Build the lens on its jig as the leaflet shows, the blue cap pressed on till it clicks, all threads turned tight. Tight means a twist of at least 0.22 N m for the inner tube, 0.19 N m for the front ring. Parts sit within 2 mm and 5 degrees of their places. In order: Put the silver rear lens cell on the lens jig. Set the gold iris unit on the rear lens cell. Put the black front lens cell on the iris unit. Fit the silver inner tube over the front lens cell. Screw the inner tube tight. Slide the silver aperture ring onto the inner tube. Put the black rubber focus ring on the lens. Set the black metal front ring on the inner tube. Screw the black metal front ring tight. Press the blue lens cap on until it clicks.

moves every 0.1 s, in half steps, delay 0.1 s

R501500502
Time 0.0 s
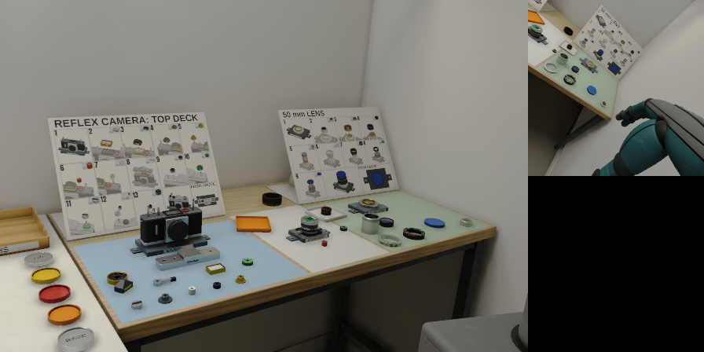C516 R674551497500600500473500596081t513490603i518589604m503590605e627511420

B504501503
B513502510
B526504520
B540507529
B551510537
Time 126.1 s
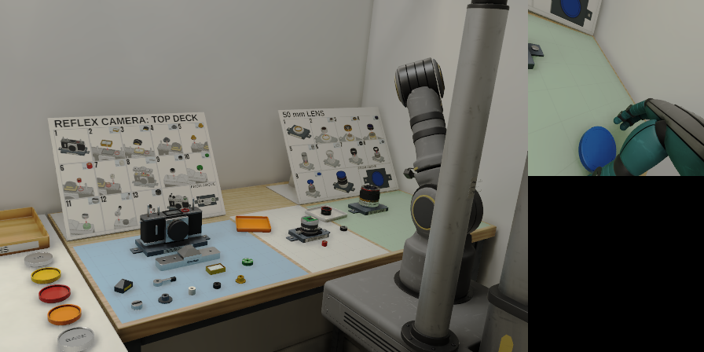C516 R627618580500600500558500581072t513497605i518581605m503582605e579522507

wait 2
R500502500
R501506502
R501510502
R499512503
R499512503
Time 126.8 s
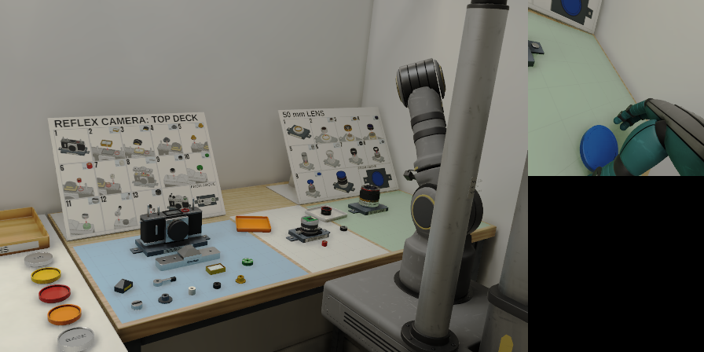C516 R628619580500600500558500581072t513497605i518581605m503582605e580522507

R499512503
R499512503t500504500i500496500m501495500
R500512500
R500512500t500508500i500492500m500491500
R500506500500502500500t500510500i500488500m500488500
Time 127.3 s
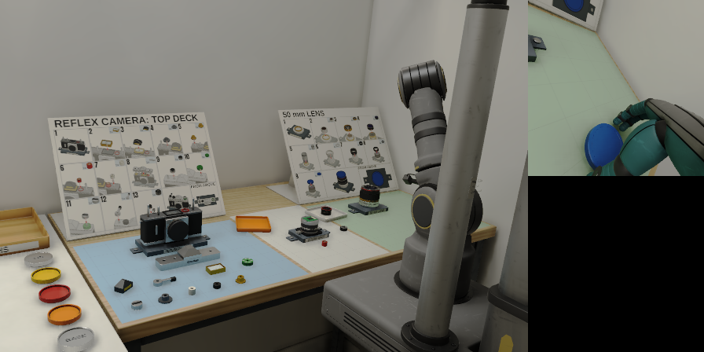C516 R627622580500600500558500581066t513500605i518578605m504578605e581523509

R500502500500504500500t500510500i500488500m500488500
Rt500510500i500495500m500495500
Rt500503500i500498500m500500499
R501500502t501514499i500492499m500497499
Rt501524497i499485498m500493498
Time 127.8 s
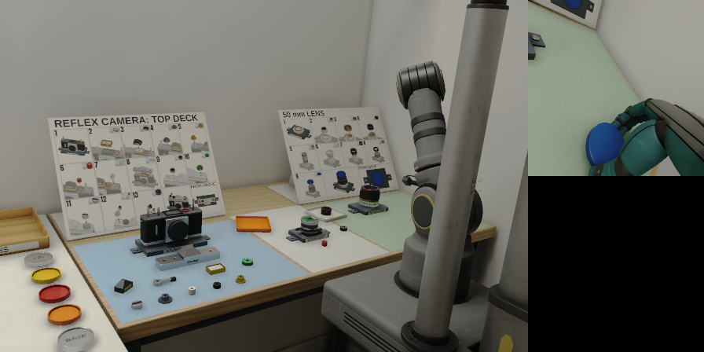C516 R628623580500600500560500580052t513505605i518571605m503570605e581523509

Rt502528495i499482497m500491498
R500492500500498500500t502528495i499480497m500489498
R500474500500496500500
R495446503500484500500
R483416511500466500500
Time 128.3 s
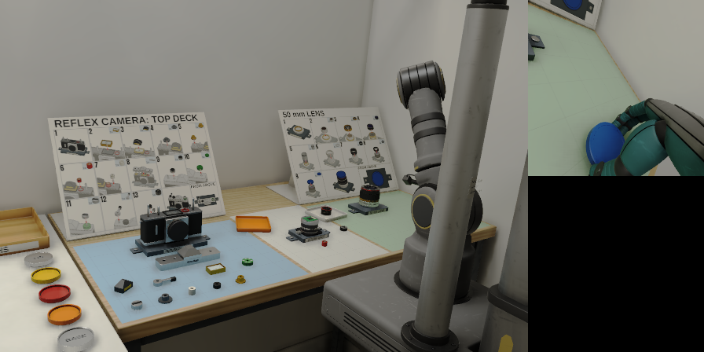C516 R628621580500600500559500581050t513507605i518570605m503569605e581523509

R465400523500444500500
R440404536500428500500
R420426549500418500500
R404452558500412500500
R396476564501412502500
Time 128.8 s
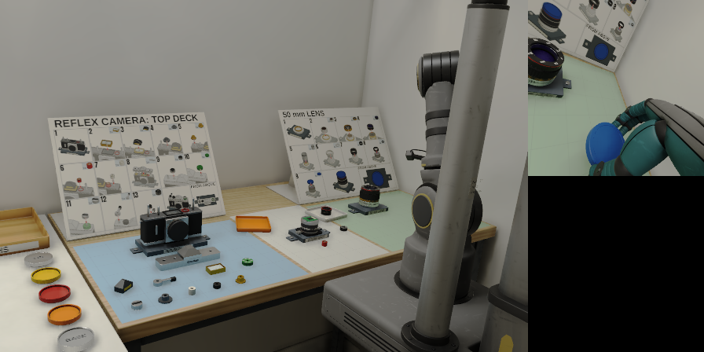C516 R618603586501600500521500598050t513507605i518570605m503569605e587516498

R389490568501412502500e505528553
R388500569501416502500
R389506568501422502500t501528495
R404512558499438503500
R431518541499458503500
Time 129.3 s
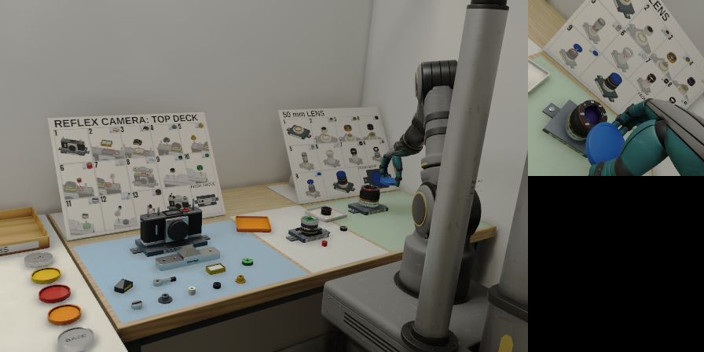C516 R595599600501600500457501590050t513507605i518570605m503569605e589522508

R460518523501478502500
R483514511
hold
R498502501
hold
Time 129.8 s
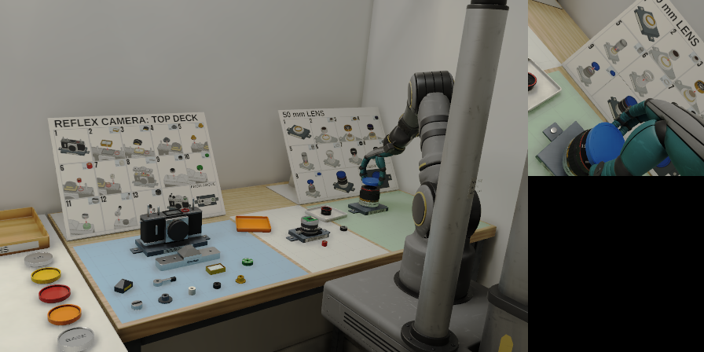C516 R586602606500600500441500581050t513507605i518570605m503569605e589527515

hold
R500502500
R498506501
R498510501
R498510501
R501510502
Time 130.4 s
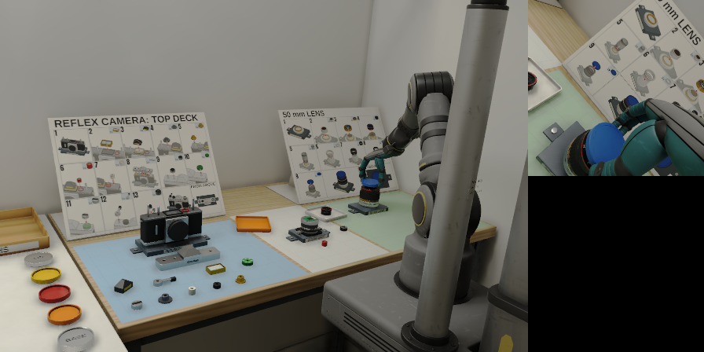C516 R585604606500600500441500581050t513507605i518570605m503569605e589527515

R500510500
R500510500
R500512500
R500510500t500528495
R500510500
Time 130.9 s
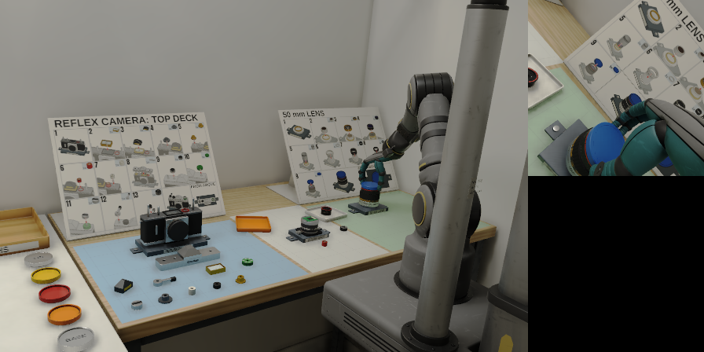C516 R585606606500600501441500581050t513507605i518570605m503569605e589528516

R500512500
R500514500
R501516502498498501500
R501518502
R500518500
